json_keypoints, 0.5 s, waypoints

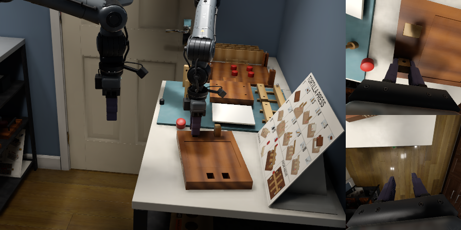R 403 -330 200, 0 0 -100, 66 -75 0, 44. L 499 -19 54, 1 0 -100, 67 -75 0, 29. Base. Camera 1184 -1144 759, -51 73 -45, 80 59 5
{"right": {"points": [402.2, -329.7, 320.0, 381.4, -305.6, 199.9, 423.7, -353.9, 200.1]}, "left": {"points": [498.5, -19.4, 173.7, 515.9, -37.4, 53.7, 483.0, -0.5, 53.6]}, "base": [0.0, 0.0, 0.000]}

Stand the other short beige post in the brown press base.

{"right": {"points": [401.0, -329.9, 319.8, 380.0, -305.8, 199.8, 422.4, -354.2, 199.9]}, "left": {"points": [496.9, -19.7, 172.0, 504.1, -26.7, 52.0, 490.5, -11.5, 52.0]}}
